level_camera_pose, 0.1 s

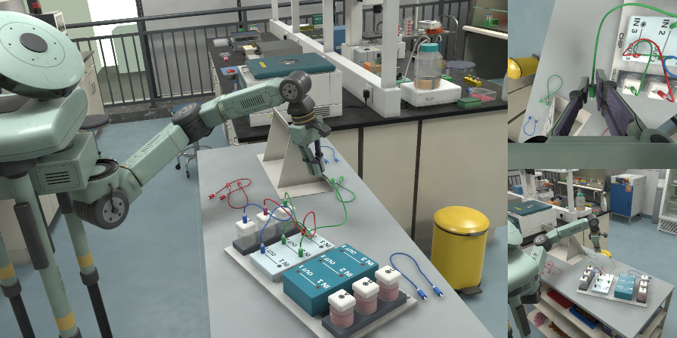R 134 550 1204, 21 98 2, -78 18 -60, 11. Base. Camera 750, -3 41 91, 100 8 0
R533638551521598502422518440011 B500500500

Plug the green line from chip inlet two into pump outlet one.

R530629539529596501438520424009
